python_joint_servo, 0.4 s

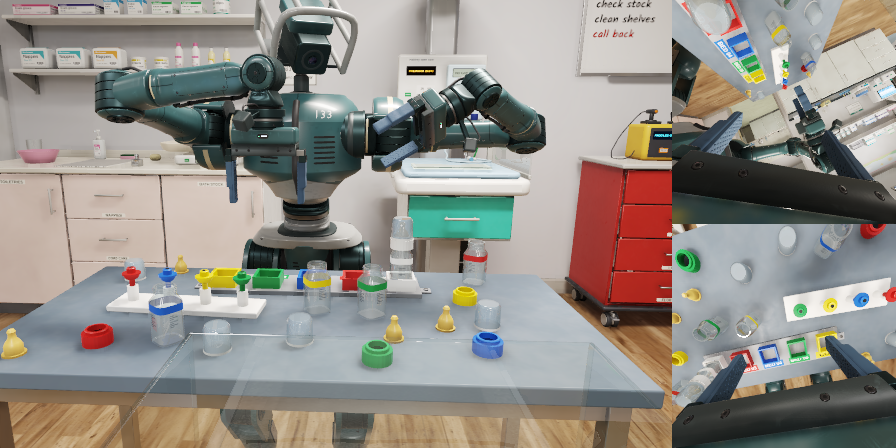R joints 105 18 -87 96 -75 96 -101, 417 -16 209, 0 0 -100, 0 -100 0, 110. L joints 87 90 -67 127 -37 59 -86, 340 194 297, 18 -85 -49, 80 -16 58, 110. Torso joints 348. Base. Camera 1267 150 354, -97 -5 -22, -5 100 1
right.servo_j([1.832, 0.311, -1.521, 1.671, -1.310, 1.673, -1.761])
right.gripper.move(0.110)
left.servo_j([1.527, 1.568, -1.165, 2.225, -0.652, 1.028, -1.497])
left.gripper.move(0.110)
torso.move(0.348)
base.move(0.000, 0.000, 0.000)

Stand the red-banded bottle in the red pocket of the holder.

right.servo_j([1.829, 0.312, -1.524, 1.673, -1.313, 1.669, -1.760])
left.servo_j([1.806, 1.495, -1.391, 2.276, -0.867, 1.387, -1.766])
torso.move(0.350)
